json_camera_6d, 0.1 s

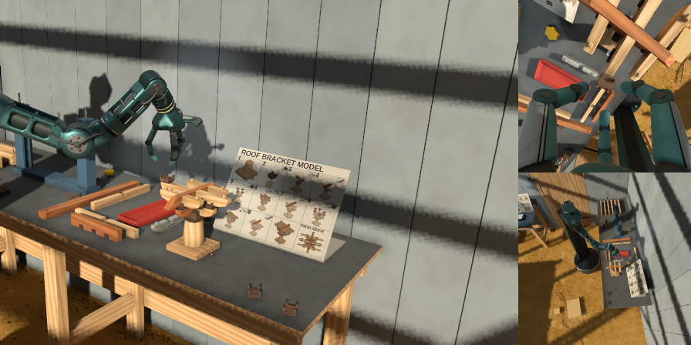R -283 -46 1541, -7 96 29, -52 21 -83, 55, tips 0 -35 152, 31 18 153, -31 18 153. Base. Camera 696, 7 -96 -29
{"arm": {"position": [-0.283, -0.046, 1.541], "rotation": [0.850, 0.209, -0.483, -0.522, 0.210, -0.827], "gripper": 0.055, "thumb": [0.000, -0.035, 0.152], "index": [0.031, 0.018, 0.153], "middle": [-0.031, 0.018, 0.153]}, "base": [0.000, 0.000, 0.000]}

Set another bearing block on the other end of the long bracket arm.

{"arm": {"position": [-0.280, -0.046, 1.539], "rotation": [0.865, 0.179, -0.469, -0.499, 0.212, -0.840], "gripper": 0.055, "thumb": [0.000, -0.035, 0.152], "index": [0.032, 0.018, 0.153], "middle": [-0.032, 0.019, 0.153]}, "base": [0.000, 0.000, 0.000]}
